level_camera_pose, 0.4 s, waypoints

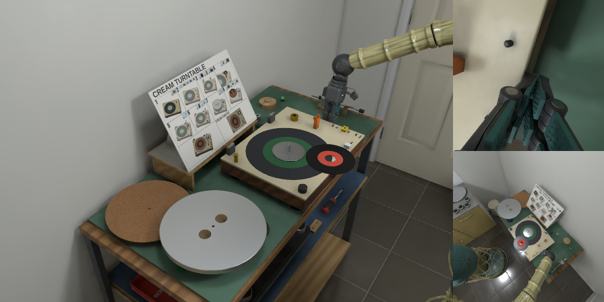R 403 947 1455, -16 97 -19, 60 24 76, 5. Base. Camera 1042, -1 60 80, 100 1 0
R601737614484597481560524576005 B500500500

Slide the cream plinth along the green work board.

R596738608483596479559527576004
